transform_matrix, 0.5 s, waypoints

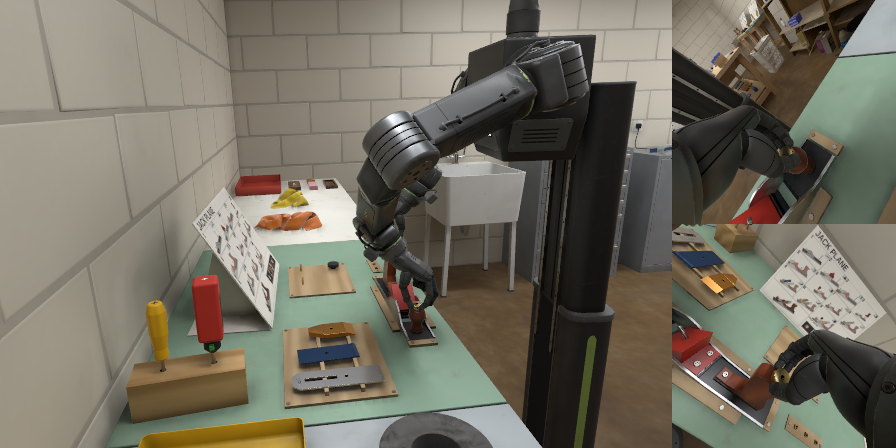R 318 -118 986, 0 0 -100, 98 17 0, 18, tips 13 24 104, 20 52 105, 5 56 105, -8 35 48, -18 35 43. L 283 128 925, 0 1 -100, 97 -23 0, 14, tips 17 -27 104, 19 -51 104, 5 -56 105, -8 -36 47, -18 -35 42. Base. Camera 421 1017 1357, 4 -96 -27, -100 -3 -3
right matrix: -0.175 0.985 -0.004 0.318 0.985 0.175 -0.004 -0.118 -0.003 -0.005 -1.000 0.986; gripper: 0.018; thumb: 0.013 0.024 0.104; index: 0.020 0.052 0.105; middle: 0.005 0.056 0.105; ring: -0.008 0.035 0.048; little: -0.018 0.035 0.043
left matrix: 0.230 0.973 0.004 0.283 0.973 -0.230 0.009 0.128 0.009 0.002 -1.000 0.925; gripper: 0.014; thumb: 0.017 -0.027 0.104; index: 0.019 -0.051 0.104; middle: 0.005 -0.056 0.105; ring: -0.008 -0.036 0.047; little: -0.018 -0.035 0.042
base: 0.000 0.000 0.000

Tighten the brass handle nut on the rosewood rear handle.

right matrix: -0.157 0.988 -0.005 0.318 0.988 0.157 -0.004 -0.122 -0.003 -0.005 -1.000 0.986; gripper: 0.025; thumb: 0.012 0.020 0.104; index: 0.020 0.056 0.105; middle: 0.005 0.060 0.105; ring: -0.008 0.034 0.048; little: -0.018 0.034 0.044
left matrix: 0.234 0.972 0.004 0.282 0.972 -0.234 0.006 0.123 0.007 0.003 -1.000 0.931; gripper: 0.020; thumb: 0.017 -0.024 0.104; index: 0.020 -0.055 0.104; middle: 0.006 -0.060 0.106; ring: -0.009 -0.036 0.047; little: -0.018 -0.035 0.043
